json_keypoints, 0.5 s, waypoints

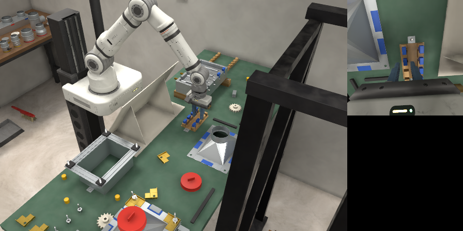R 573 104 61, 1 0 -100, -100 -4 -1, 29. Base. Camera 1162 -929 1051, -44 63 -64, 82 57 -1
{"arm": {"points": [572.2, 103.9, 181.1, 597.5, 104.7, 61.3, 548.7, 102.8, 61.0]}, "base": [0.0, 0.0, 0.000]}

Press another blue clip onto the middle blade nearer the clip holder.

{"arm": {"points": [573.0, 103.5, 161.1, 597.5, 104.7, 41.2, 548.7, 102.8, 41.1]}, "base": [0.1, 0.0, 0.000]}
